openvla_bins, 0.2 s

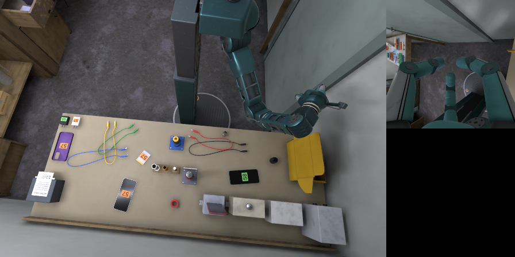R 504 -139 815, 45 -35 82, -43 72 55, 25, tips 0 -21 152, 18 10 152, -18 10 152. Base. Camera 1072, 1 -30 -95

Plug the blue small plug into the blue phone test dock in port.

128 128 128 128 128 128 44 128 128 128 128 128 128 128 128 128 109 128 128
